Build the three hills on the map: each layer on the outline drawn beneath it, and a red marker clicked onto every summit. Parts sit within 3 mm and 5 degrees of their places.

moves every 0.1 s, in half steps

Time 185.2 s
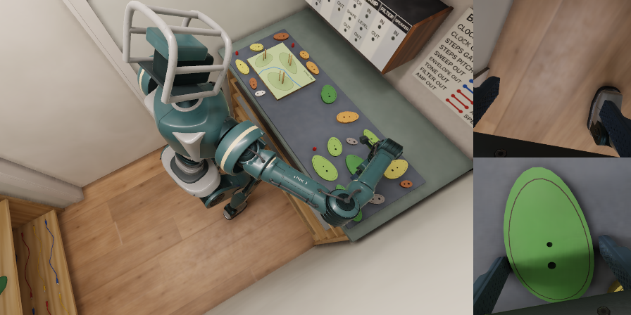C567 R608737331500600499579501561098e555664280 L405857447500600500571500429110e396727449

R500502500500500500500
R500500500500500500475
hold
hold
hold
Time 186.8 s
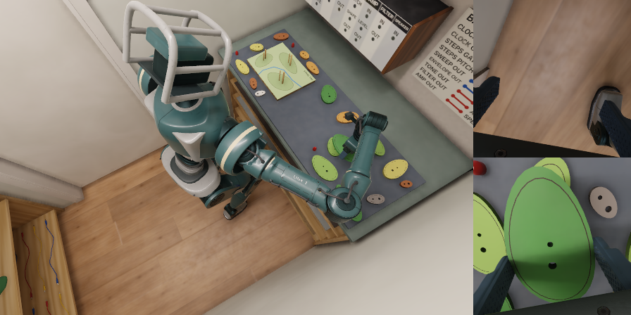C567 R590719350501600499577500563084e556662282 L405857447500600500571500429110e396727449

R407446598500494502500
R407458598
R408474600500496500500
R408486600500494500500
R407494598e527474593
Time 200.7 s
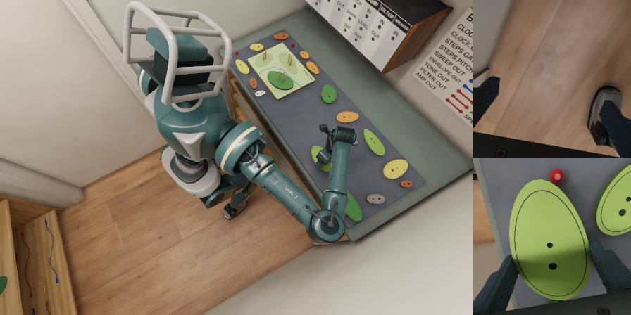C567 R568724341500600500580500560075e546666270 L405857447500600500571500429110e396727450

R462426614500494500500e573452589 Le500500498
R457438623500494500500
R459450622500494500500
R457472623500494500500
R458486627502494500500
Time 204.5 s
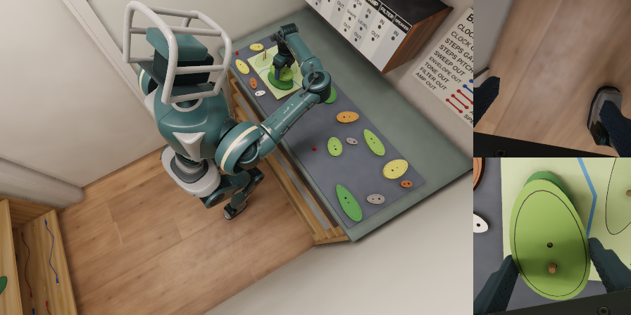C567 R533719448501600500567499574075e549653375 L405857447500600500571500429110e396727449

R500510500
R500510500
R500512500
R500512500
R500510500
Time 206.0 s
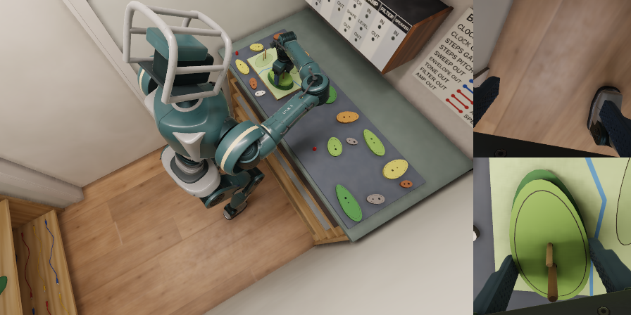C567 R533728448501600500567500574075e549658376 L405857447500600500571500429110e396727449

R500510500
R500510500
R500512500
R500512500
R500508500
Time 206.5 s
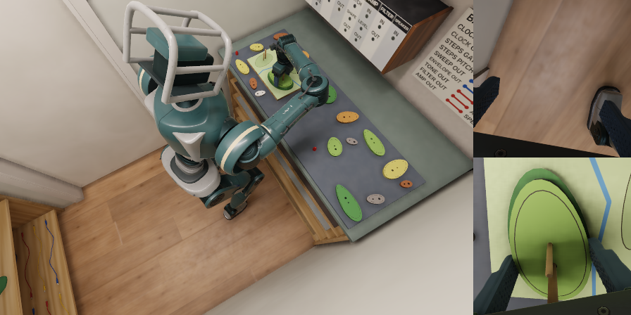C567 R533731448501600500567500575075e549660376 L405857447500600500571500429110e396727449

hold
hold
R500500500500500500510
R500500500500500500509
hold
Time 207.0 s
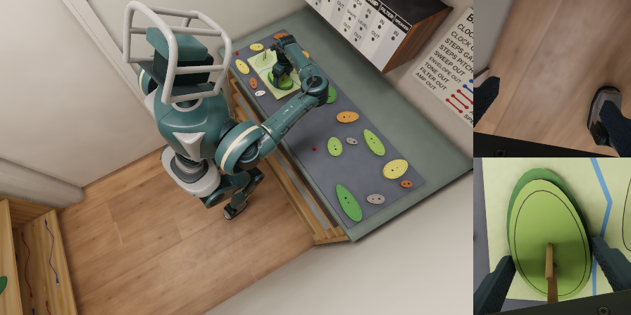C567 R533731448501600500567499575084e549660376 L405857447500600500571500429110e396727449

hold
R500498500
R500494500
R502488500
R503474495500504500500
R505462487500510500500
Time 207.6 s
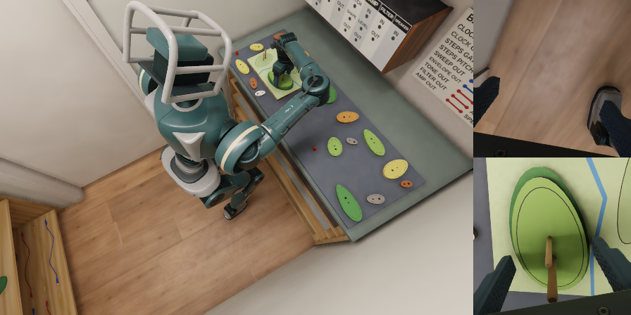C567 R533727447501600500568499573084e549658375 L405857447500600500571500429110e396727449

R513464463500526500500
R524474436500542500500
R535486409500560500500
R541494390500574500492e551472400
R546500381500582502500
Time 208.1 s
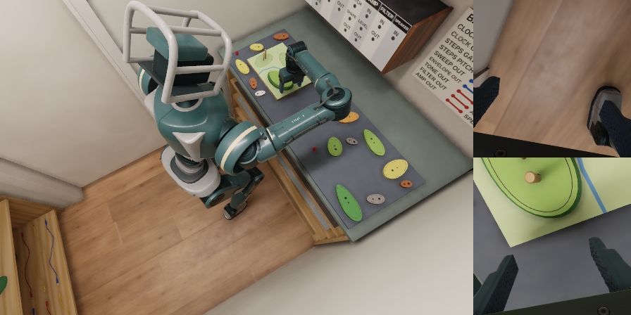C567 R541722425501600501596498529076e560651357 L405857447500600500571500429110e396727449

R545502377500584502500
R547502376498584502500
R545500379498582500500
R547500376498582500500
R547502376500584500500e496506368
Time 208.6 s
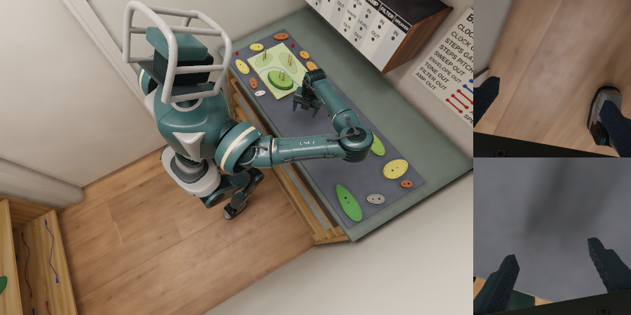C567 R554722391501600501588500453076e567650322 L405857447500600500571500429110e396727449

R547502376500584500500e484512369
R546502375500584500500
R546504375498584500500
R547506376498584500500
R549506376498584498500
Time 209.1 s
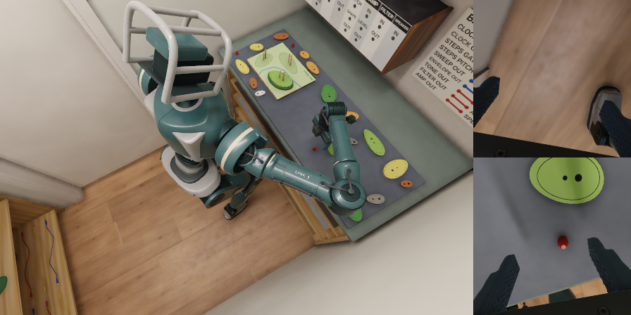C567 R566722358501600501527500404076e558658286 L405857447500600500571500429110e396727449

R549506376498582498500
R549504376498582500500
R549506376498584500500
R548506374498584498500e427552441
R546506375498584498500e434550456
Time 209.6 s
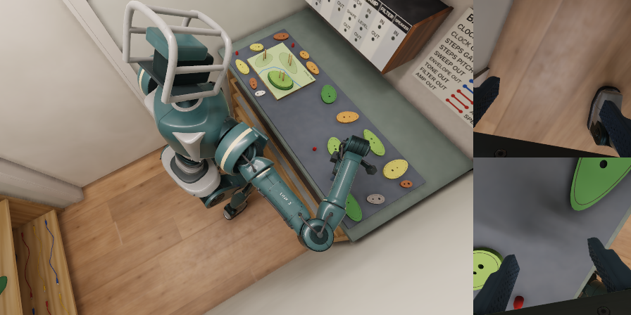C567 R579723324502600499451500413076e538672263 L405857447500600500571500429110e396727449

R547506376498584500500e442536465
R545506379496580501500e455528476
R538504396496568499500
R531504418498554498500
R520502447498534500500
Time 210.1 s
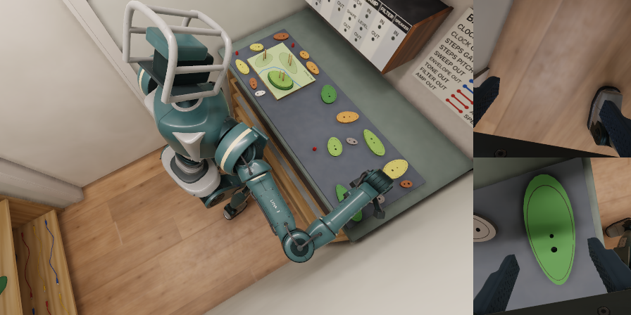C567 R588724297501600497409500458076e527679257 L405857447500600500570500429110e396727449

R511500473498516500500
R504500489
hold
hold
R502500500500502500500
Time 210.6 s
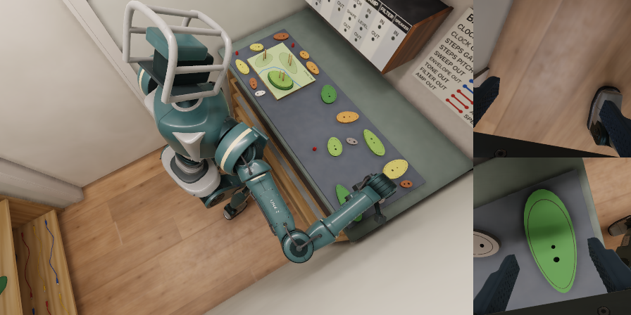C567 R589724295501600496408499462076e526679257 L405857447500600500571500429110e396727449

hold
R500500500500500500500
hold
R500504500
R502512500500498500500
R502526500
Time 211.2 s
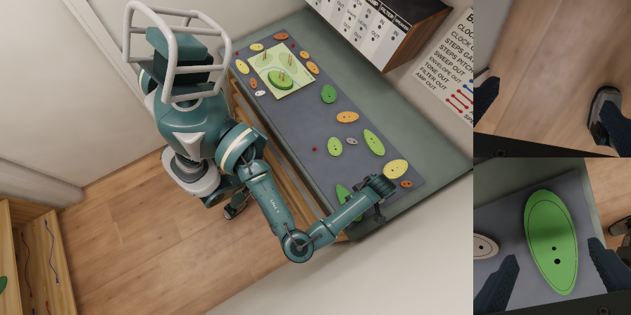C567 R589726295501600496408499462076e526679257 L405857447500600500571500429110e396727449

R500540500e496506499
R500546498e496508499
R500542500e496506499
R500530500
R500516500500500498500
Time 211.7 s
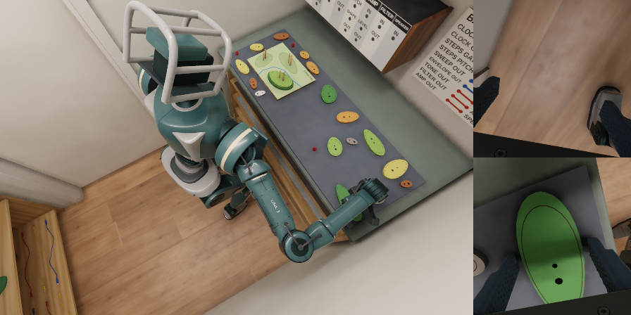C567 R589736295501600496408499462076e526680257 L405857447500600500571500429110e396727449

R500506500
hold
hold
R500500500500500500475
hold
hold
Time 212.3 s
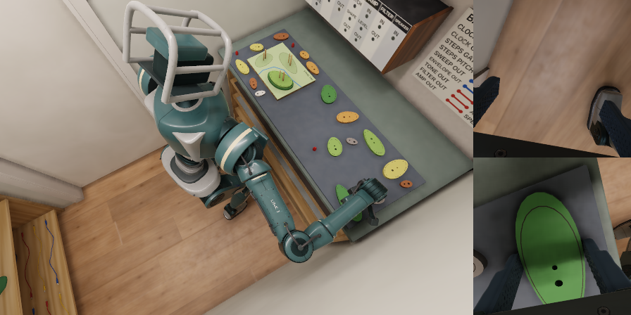C567 R589737295501600496408500462063e525680257 L405857447500600500571500429110e396727449

hold
hold
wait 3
R500496500
R501490504500498500500
R500476518500492500500
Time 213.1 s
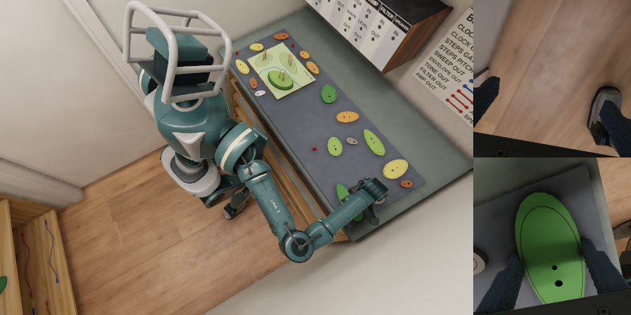C567 R589735296501600496408500460062e526680257 L405857447500600500571500429110e396727449

R501460535500484500500
R500444563500470500500
R500432592500456500500
R500428610500448502500
R500428620500442502500
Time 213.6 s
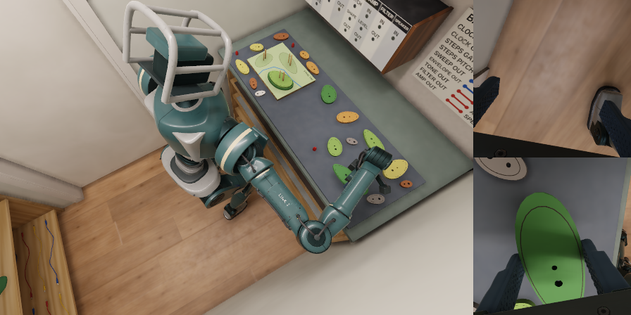C567 R590719318502600497429499430062e537673263 L405857447500600500571500429110e396727449

R500436624500440500500
R500448624500442500500
R500466624502442500500
R500482622502442500500e555444581
R498494625502440500500
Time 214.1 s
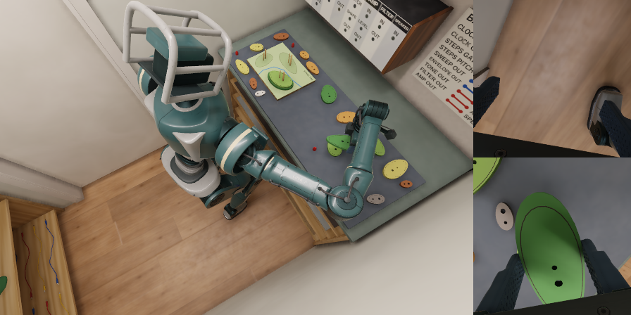C567 R590709353503600498478499403062e556658282 L405857447500600500571500429110e396727449

R500496624502440500500
R500500624500442500500
R500500622500442500500
R500502622502442500500
R501502616502444500500
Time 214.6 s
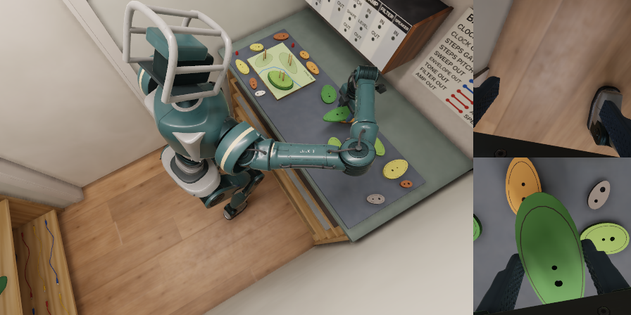C567 R589709386503600499533498406062e566649312 L405857447500600500571500429110e396727449

R502500600502452500500
R501500577502464500500
R503500546502478500500
R502500522502490500500
R502500508
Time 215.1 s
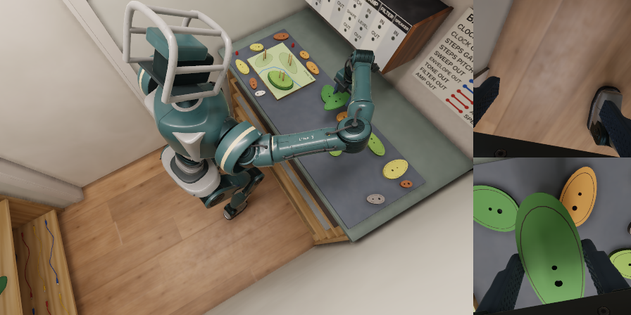C567 R589709402503600501555499417062e567648329 L405857447500600500571500429110e396727449

hold
R500500500500500500500
hold
B500500501
B500500509
B500500523
R500498500 B499500539
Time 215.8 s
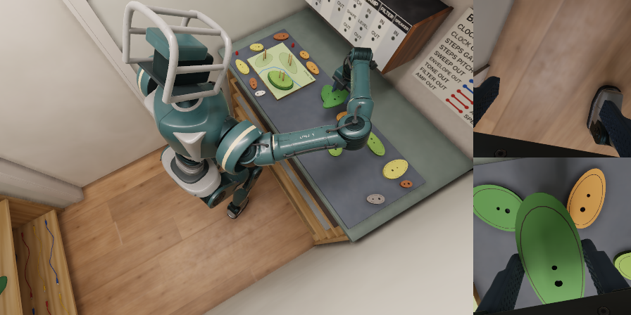C567 R588709406503600501558499419062e568649333 L402857445500600500573500431110e393727448

B499501552
B499501562
B499501567
B498501569
B498501565
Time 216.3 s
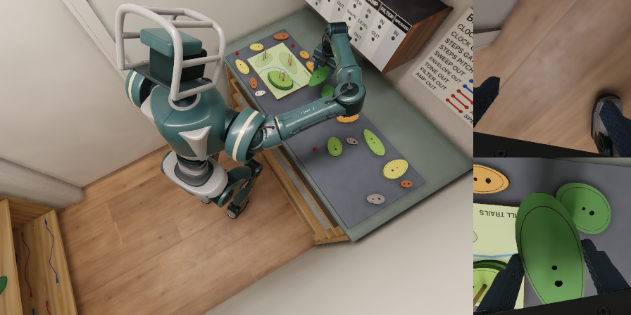C567 R572709439502600502575499434062e569648362 L382857433500600500587500450110e372727434

B499500558
B500500547
B500500533
B499500517
hold
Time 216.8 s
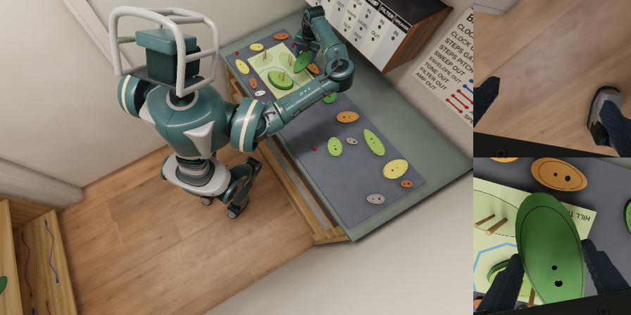C567 R557709458502600502585499447062e566648382 L370857423500600500593500464110e361727422

hold
hold
hold
hold
R497500505500494500500
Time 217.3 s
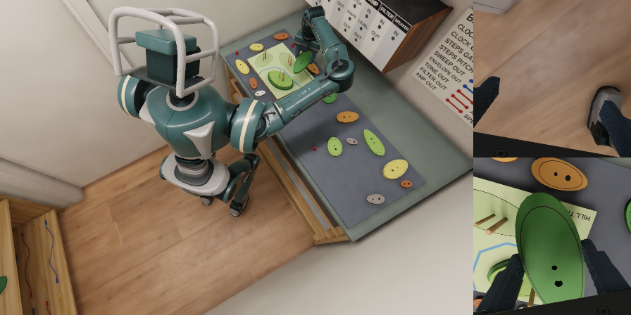C567 R557709457502600502585499447062e566648382 L370857423500600500593500464110e361727422

R492500512500486500500
R482500530500466500500
R469502549500442500500
R458510567500422500500
R454518576502410500500
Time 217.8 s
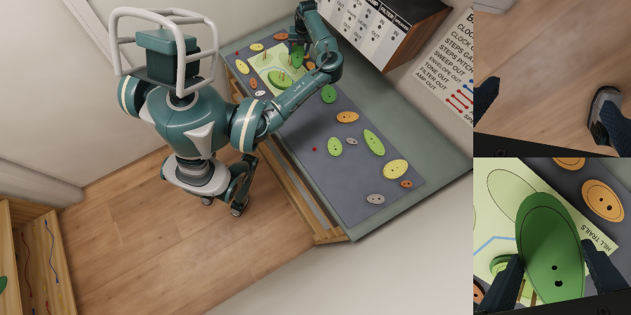C567 R549710470500600502600500495062e560650392 L370857423500600500593500464110e361727422

R457524572502416500500
R465526558502432500500
R477520537502456500500
R487510519502478500500
R495502507502492500500
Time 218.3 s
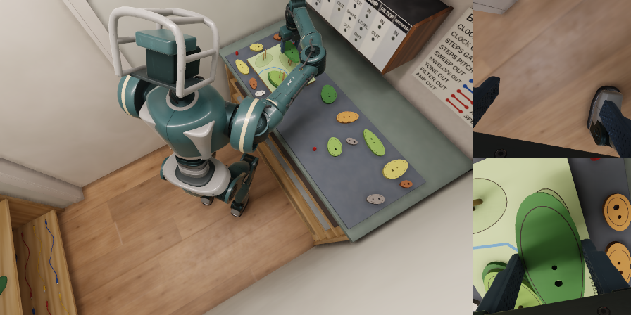C567 R542715481499600503592500539062e550655405 L370857423500600500593500464110e361727422

R500500502
hold
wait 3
R500502500
hold
R502504500
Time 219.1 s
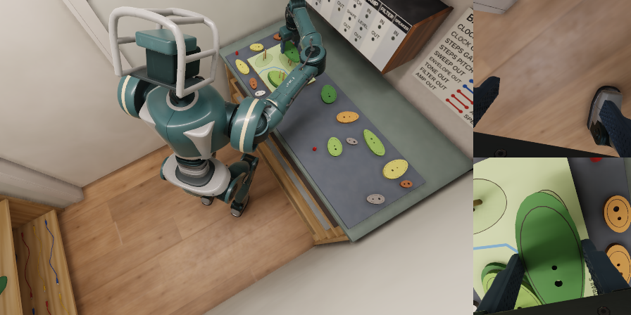C567 R542715481499600503592499540062e550656405 L370857423500600500593500464110e361727422

R500506500
R500508500
R500508500
R500508500
R500510500
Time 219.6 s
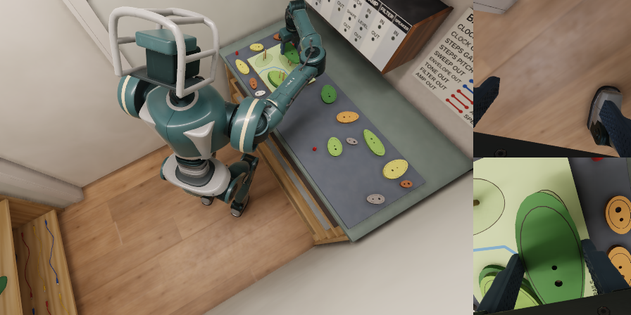C567 R543718481499600503592500540062e550656405 L370857423500600500593500464110e361727422

R500512500
R500510500
R500510500
R500510500
R500510500
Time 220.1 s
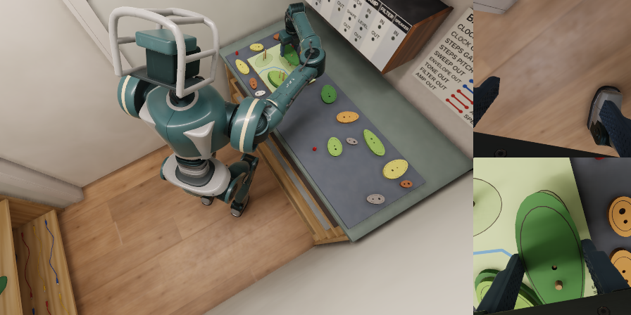C567 R543721481499600503592500540062e550658405 L370857423500600500593500464110e361727422

R500510500
R500510500
R500510500
R500510500
R500510500
